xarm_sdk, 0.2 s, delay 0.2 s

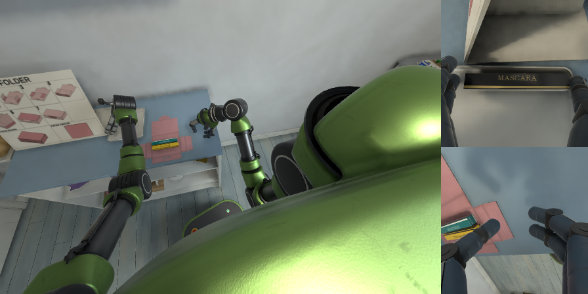R 476 -153 61, 23 30 -93, -57 -73 -37, 33, tips 0 -26 145, 12 24 147, -12 24 147. L 790 196 27, 25 65 -72, 91 -41 -5, 126, tips 0 76 145, 12 -73 147, -12 -73 147. Base. Camera 88 -33 674, 40 -23 -89, -51 -86 0
right.set_servo_cartesian([476.3, -153.5, 60.9, -158.0, 0.1, -38.0])
right.set_gripper_position(224)
right.move_thumb(0.0, -25.8, 145.2)
right.move_index(11.5, 24.4, 146.8)
right.move_middle(-11.5, 24.4, 146.8)
left.set_servo_cartesian([789.8, 196.0, 27.2, -175.9, -44.1, 62.9])
left.set_gripper_position(850)
left.move_thumb(0.0, 75.8, 145.2)
left.move_index(11.5, -72.7, 146.6)
left.move_middle(-11.5, -73.1, 146.9)
base.move(0.0, 0.0, 0.0)

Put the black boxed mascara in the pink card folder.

right.set_servo_cartesian([476.6, -153.3, 60.9, -158.1, 0.1, -38.0])
right.set_gripper_position(223)
right.move_thumb(0.0, -25.5, 145.4)
right.move_index(11.5, 24.3, 146.9)
right.move_middle(-11.5, 24.3, 146.9)
left.set_servo_cartesian([788.7, 196.5, 24.5, -175.1, -43.9, 62.4])
left.set_gripper_position(664)
left.move_thumb(0.0, 54.3, 149.0)
left.move_index(11.5, -56.7, 150.0)
left.move_middle(-11.5, -55.8, 149.9)
base.move(0.1, -0.1, 0.0)
